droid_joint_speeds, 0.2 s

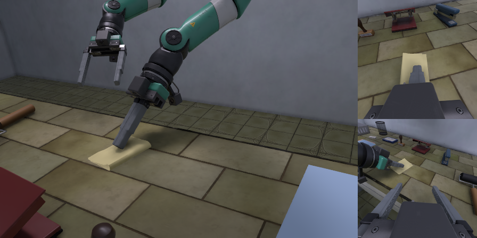R joints 17 -25 103 55 -44 -72, 308 -150 938, 77 36 -53, 43 -90 0, 80. L joints -33 12 53 -47 -25 60, 431 5 864, 76 -13 -64, -17 -99 0, 0. Torso joints 443. Base. Camera 838 404 1171, -76 -48 -43, -50 86 -7

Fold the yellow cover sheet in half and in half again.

[0.00, 0.00, 0.00, 0.00, 0.00, 0.00, 0.00, -0.04, -0.37, 0.90, 0.32, -0.30, -0.41, 0.81, 0.000, 0.000, 0.000, 0.00]
